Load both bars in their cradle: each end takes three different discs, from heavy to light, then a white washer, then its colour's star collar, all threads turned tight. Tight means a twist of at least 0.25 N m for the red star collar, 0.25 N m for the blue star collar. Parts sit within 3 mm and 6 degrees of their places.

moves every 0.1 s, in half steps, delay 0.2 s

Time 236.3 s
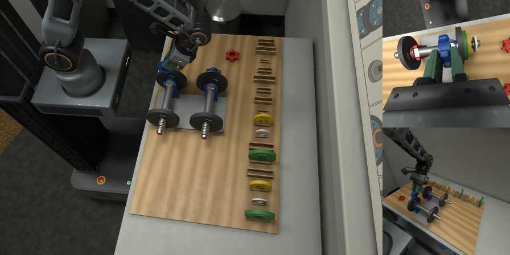C562 R468702412444582508515500599018e429608409

R515572590502502507500
R506576564502500507500
R500574535
R493562508501502502500
R493546496
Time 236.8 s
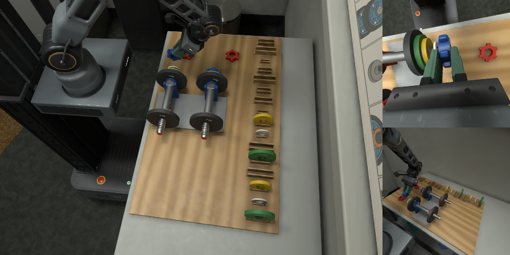C562 R472716435438578509515500599018e443620420

R495530490
R495518490
R497510495
hold
R500500500
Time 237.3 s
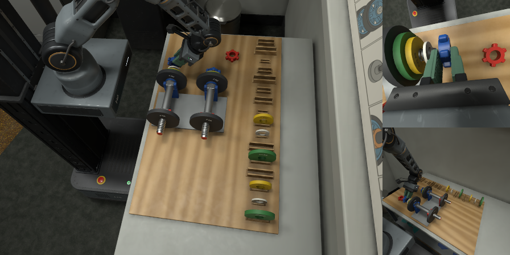C562 R471729436437577510516500599018e449625421

hold
hold
R501498496501500502500
R502498492
R502498488
R500500487
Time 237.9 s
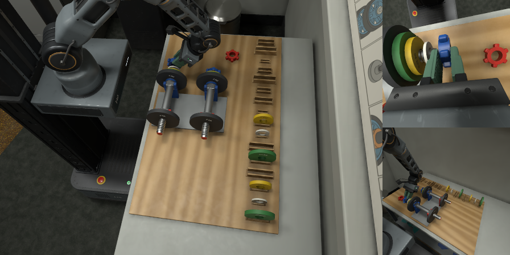C562 R470730436437577510516500599018e449626421

R499500489
R498498493499500498500
R497498495499500483500
R495496494497498470500
R495496496495498461500
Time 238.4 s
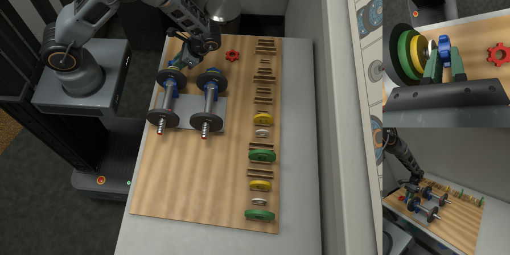C562 R470730434436576511516500599018e449626420

R495496496493498460500
R495496496493498460500
R495498496493498462500
R495498496493498462500
R495498496493500460500
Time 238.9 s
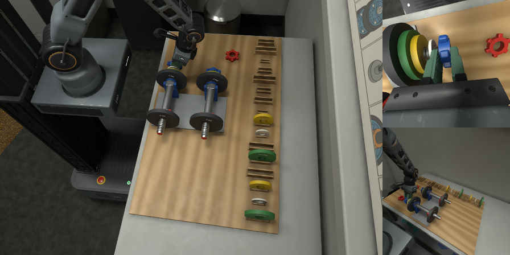C562 R470729434461592507516499599018e437614420

R493498496493500460500
R493500496493500460500
R493500496493500462500
R495500496492498464500
R496500501496498478500
